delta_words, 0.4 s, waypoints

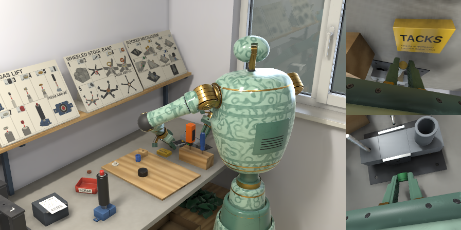R 192 1121 2309, -42 85 -32, -60 0 80, 20. L 2 1125 2169, 45 82 35, -60 -1 80, 19. Base. Camera 1164, 0 39 92, 100 0 0

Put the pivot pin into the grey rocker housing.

R right 0 close 11 L right 14 down 9 tipaway 0 close 9 B500500500
